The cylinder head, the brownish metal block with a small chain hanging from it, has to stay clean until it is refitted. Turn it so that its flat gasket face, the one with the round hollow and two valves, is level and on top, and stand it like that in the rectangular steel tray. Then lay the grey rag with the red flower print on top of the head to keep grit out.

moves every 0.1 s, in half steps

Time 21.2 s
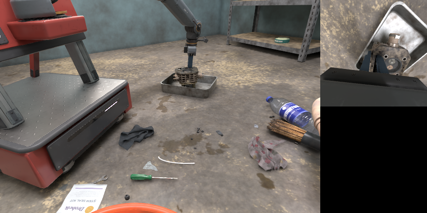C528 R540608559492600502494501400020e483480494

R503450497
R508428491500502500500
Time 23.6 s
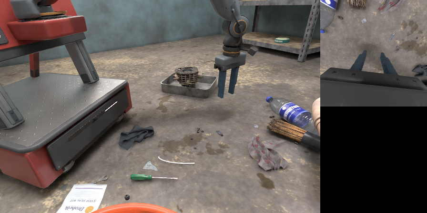C528 R565597442498600503413499450053e506440431

R524514393498526499506
R524514393498526499500
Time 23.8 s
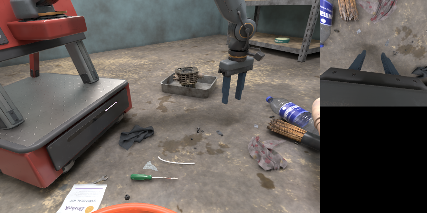C528 R567598430498600502409499459059e507442424

R522514392496526498507
R522514392496526498500
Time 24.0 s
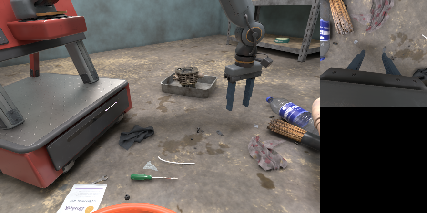C528 R570600419498600502405499468066e508444418

R522514392498526499506
R520514393498526499500
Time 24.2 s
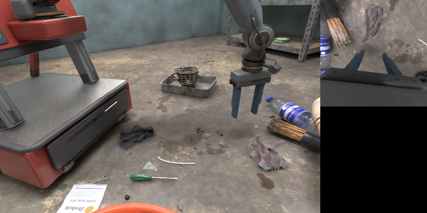C528 R572602407499600502403499477072e509447411

R521512394498526499506
R521514400498524499500
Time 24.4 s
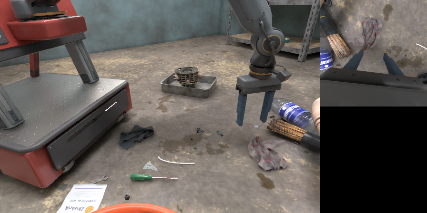C528 R574603396499600501401499487078e509450404

R519512410496522498500
R514508436497514497500
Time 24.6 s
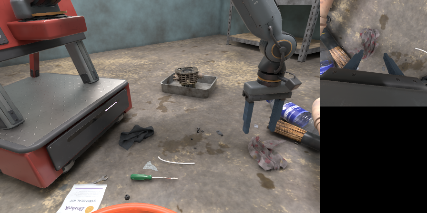C528 R576604386499600501400499496078e509453398

R508504462499508497500
R503502482500504500500
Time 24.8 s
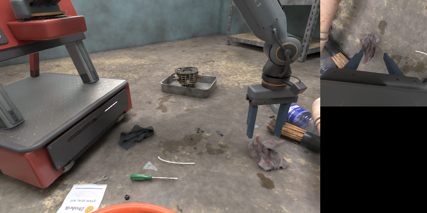C528 R577605381500600501400500499078e509454396

R502500490
R502500496498502499500
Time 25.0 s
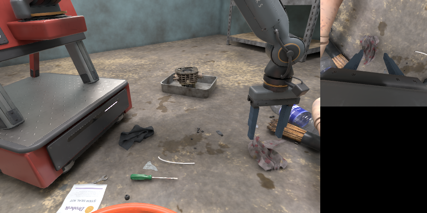C528 R577605380500600501400500500078e509455395

hold
hold
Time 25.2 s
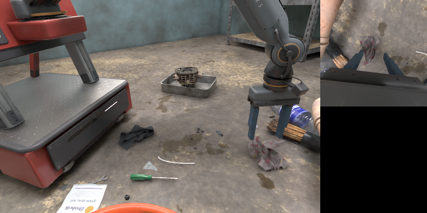C528 R578605380500600500400500500078e509455396

hold
R496522505500498500460
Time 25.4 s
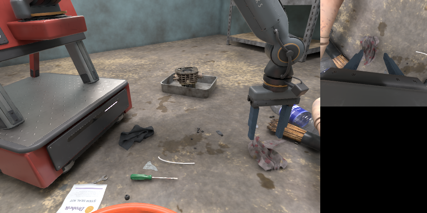C528 R578605380500600500400500500078e509455396

R491544511500498500460
R489560515502498501460
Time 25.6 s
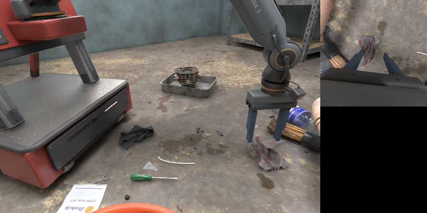C528 R577610381500600500400500500075e510458396

R492562514500498500460
R493560512500498500473
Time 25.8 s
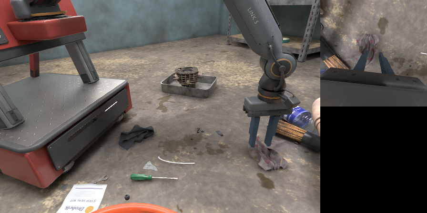C528 R576617383500600500400500499038e511463396

R495550507
R499542502500500500500
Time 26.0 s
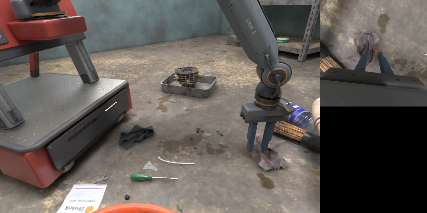C528 R575622384500600500400500498038e512468396

R499532502
R499518502
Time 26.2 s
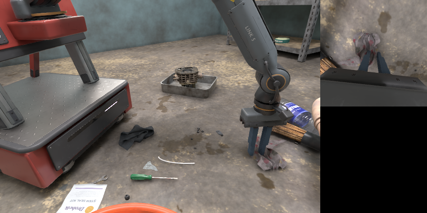C528 R575626384499600500400499498026e512471397

hold
hold
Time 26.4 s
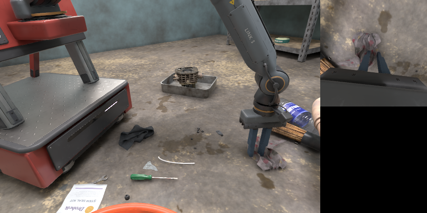C528 R575627384500600500400500498026e512472397

R500498500500500500490
R500500500500500500490
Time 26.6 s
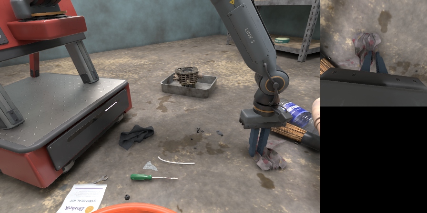C528 R575627384500600500400500498016e512472397

R500500500500500500492
R500500500500500500492
R500498500500500500492
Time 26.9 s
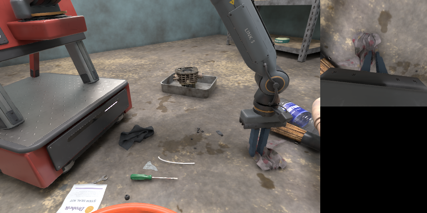C528 R575627384500600500400500498016e512472397

hold
R500500500500500500495
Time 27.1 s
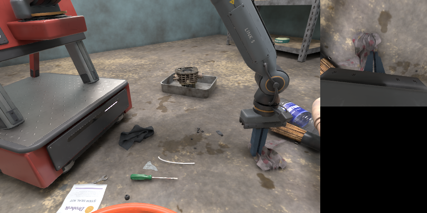C528 R575627384500600500400500498006e512472397

hold
hold
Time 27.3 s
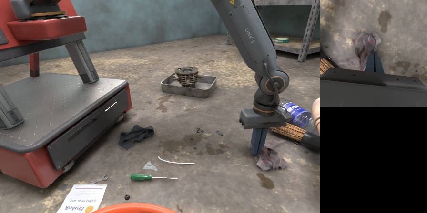C528 R575627384500600500400500498002e512472397

hold
R499476508
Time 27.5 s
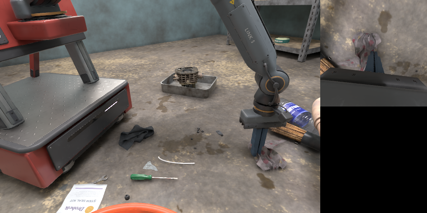C528 R575626384499600500400499498002e512472397

R497450518
R495424528
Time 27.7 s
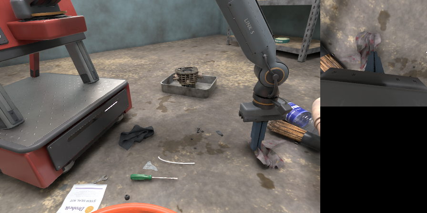C528 R575620386500600500400500498002e512466398

R490412533
R491402535
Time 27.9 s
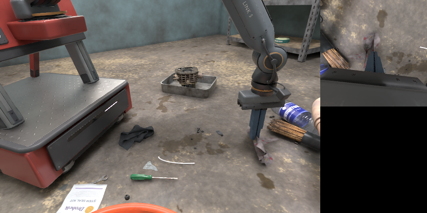C528 R574610390500600500400500498002e511457400

R491402537
R488404543502492501500
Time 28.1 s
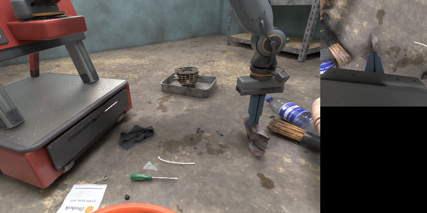C528 R573599394500600500400500498002e508448403

R488408549502482501500
R484418563499464502500
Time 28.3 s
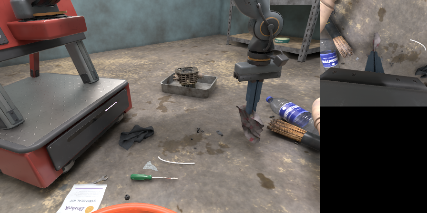C528 R571589400500600500401500489002e505439406

R482432573499448502500
R480456578499434502500
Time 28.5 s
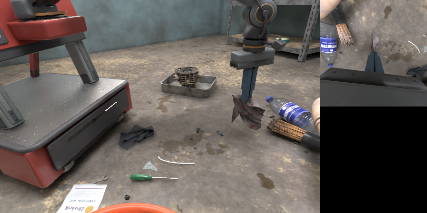C528 R569583408500600500405500468002e502432411

R479476576502426501500
R479490574502422501500
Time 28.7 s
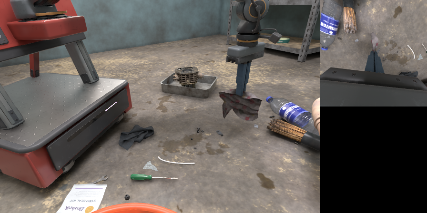C528 R567581416500600500418500442002e501428416

R482494573500422500500
R483496571500422500500
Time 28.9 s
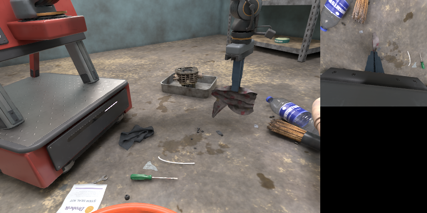C528 R565580424500600500439500421002e500427420

R481496570500422500500
R481498570502422501500
